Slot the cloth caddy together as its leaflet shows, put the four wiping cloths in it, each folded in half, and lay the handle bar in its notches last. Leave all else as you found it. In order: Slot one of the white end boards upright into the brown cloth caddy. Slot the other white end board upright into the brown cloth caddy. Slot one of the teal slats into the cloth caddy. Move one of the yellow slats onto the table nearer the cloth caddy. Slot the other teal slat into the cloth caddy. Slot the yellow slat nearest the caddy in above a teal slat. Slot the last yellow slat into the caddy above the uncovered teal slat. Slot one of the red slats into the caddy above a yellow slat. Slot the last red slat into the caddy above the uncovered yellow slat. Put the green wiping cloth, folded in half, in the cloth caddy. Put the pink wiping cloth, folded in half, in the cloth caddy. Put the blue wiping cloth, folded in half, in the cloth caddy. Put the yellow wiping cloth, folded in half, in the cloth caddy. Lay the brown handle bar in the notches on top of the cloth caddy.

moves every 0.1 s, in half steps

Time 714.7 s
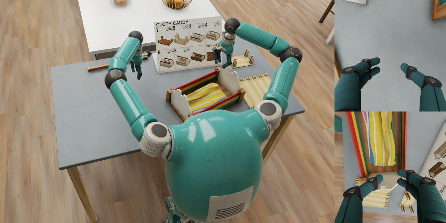C550 R584750542498600503445497584030t500476645i512523646m488523647e651704504 L474775543499600501535501406044t500532645i512470646m488470646e458717470

L494502496 B500501497
L491500495498498501500e498492496 B500501496
L491500495 B500501494
L493498494500498500500 B499501493
L490502491500496500500 B499501493
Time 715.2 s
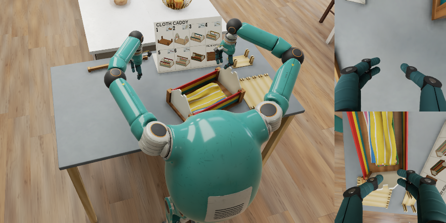C550 R586750541498600503447497585030t500476645i512523646m488523647e652704502 L474775543499600500535500406044t500532645i512470646m488470646e457716471

L485500491 B500501492
L484500489500496500500 B500502491
L484502489499496498500 B500502490
L482500488499496498500 B500502489
L482498488500496500500 B499502489
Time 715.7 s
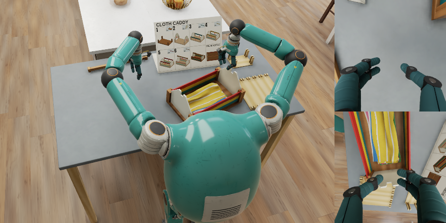C550 R591750540498600503450497587030t500476645i512523646m488523647e654704498 L474775543500600500535500406044t500532645i512470646m488470646e454716471

L482498488500494500500 B499502488
L478500485500494500500 B499503487
L478500485500494500500 B500503486
L476500484500494500500 B500503485
L476500484500494500500 B499503484
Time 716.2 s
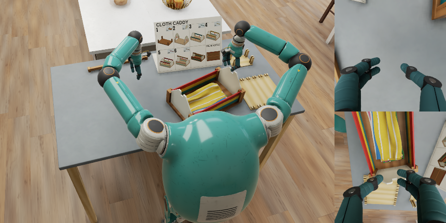C550 R596750537498600503455497589030t500476645i512523646m488523647e657704493 L473775543499600500535500406044t500532645i512470646m488470646e450716472

L476500484500494500500 B499503484
L474498481500492500500 B499503484
L472500481500492500500 B500503483
L471502482500492500500 B500503482
L471502482500494500500 B499503481
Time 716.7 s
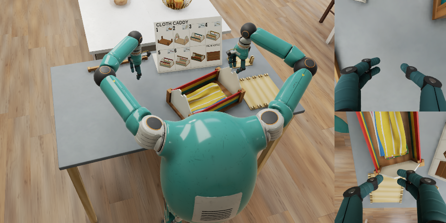C550 R603750534499600503461497592030t500476645i512523646m488523647e661704485 L473775543499600500536501407044t500532645i512470646m488470646e446715473

L471500478500494500500e475490478 B499504480
L468498477500492500500 B499504480
L467498479500490500500 B499504480
L466504478498490501500 B499504479
L466500478500492500500 B499504478
